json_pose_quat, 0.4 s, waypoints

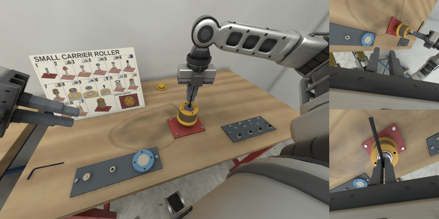R 363 -274 160, 0 0 -100, -46 -89 0, 5. L 352 78 240, 0 -71 -71, 0 -71 71, 22. Base. Camera 113 -37 421, 64 -32 -70, -45 -89 0
{"right": {"position": [0.363, -0.274, 0.160], "rotation": [0.001, 0.972, -0.234, -0.002], "gripper": 0.005}, "left": {"position": [0.352, 0.078, 0.240], "rotation": [0.382, 0.924, -0.002, -0.001], "gripper": 0.022}, "base": [0.000, 0.000, 0.000]}

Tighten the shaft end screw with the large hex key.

{"right": {"position": [0.358, -0.277, 0.160], "rotation": [0.002, 0.773, -0.634, 0.001], "gripper": 0.000}, "left": {"rotation": [0.382, 0.924, -0.001, 0.000]}}
